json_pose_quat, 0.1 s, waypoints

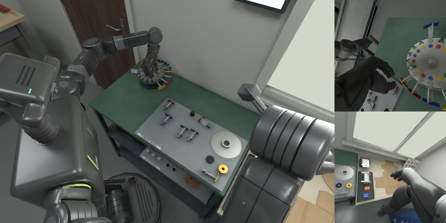R 499 -286 542, 0 0 -100, 100 0 0, 96, tips 15 -12 123, 21 106 124, 4 106 125, -13 107 122, -28 104 102. L 418 470 173, 35 -15 -92, 93 16 32, 15, tips 15 -31 125, 23 -61 125, 6 -62 126, -10 -40 66, -22 -39 59. Base. Camera 223 -356 943, 18 56 -80, 94 -33 -1
{"right": {"position": [0.499, -0.286, 0.542], "rotation": [0.002, 0.707, 0.707, 0.001], "gripper": 0.096, "thumb": [0.015, -0.012, 0.123], "index": [0.021, 0.106, 0.124], "middle": [0.004, 0.106, 0.125], "ring": [-0.013, 0.107, 0.122], "little": [-0.028, 0.104, 0.102]}, "left": {"position": [0.418, 0.470, 0.173], "rotation": [0.186, 0.644, 0.740, 0.057], "gripper": 0.015, "thumb": [0.015, -0.031, 0.125], "index": [0.023, -0.061, 0.125], "middle": [0.006, -0.062, 0.126], "ring": [-0.010, -0.040, 0.066], "little": [-0.022, -0.039, 0.059]}, "base": [0.000, 0.000, 0.000]}

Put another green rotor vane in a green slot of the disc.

{"right": {"position": [0.504, -0.290, 0.540], "rotation": [-0.001, 0.707, 0.707, 0.000]}, "left": {"position": [0.421, 0.466, 0.173], "rotation": [0.183, 0.645, 0.740, 0.056], "gripper": 0.016, "index": [0.023, -0.062, 0.125], "middle": [0.006, -0.061, 0.126], "little": [-0.022, -0.039, 0.060]}, "base": [0.056, -0.076, 0.154]}
